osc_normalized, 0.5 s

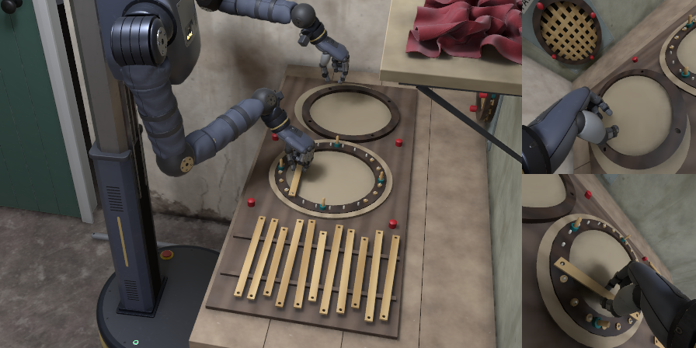R 400 27 36, -1 -15 -99, 100 -9 0, 5, tips 15 32 124, 16 60 126, 7 45 62, -10 44 56, -21 40 52. L 468 362 124, 0 0 -100, -100 6 0, 12, tips 15 -28 124, 15 -66 126, 6 -44 74, -10 -40 66, -21 -39 60. Base. Camera 541 -1525 1285, -12 76 -63, 99 15 -1

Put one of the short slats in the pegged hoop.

[-0.003, 0.000, -0.032, 0.000, 0.000, 0.000, 1.00, 0.000, 0.000, 0.000, 0.000, 0.000, 0.000, 0.000, 0.000, 0.000, 0.000, 0.000, 0.000, 0.000, 0.000, 0.000, 0.000, 0.000, 0.000, 0.000, 0.000, 0.000, 0.75, 0.000, 0.000, 0.000, 0.000, 0.000, 0.000, 0.000, 0.000, 0.000, 0.000, 0.000, 0.000, 0.000, 0.000, 0.000, 0.000, 0.000, 0.000]
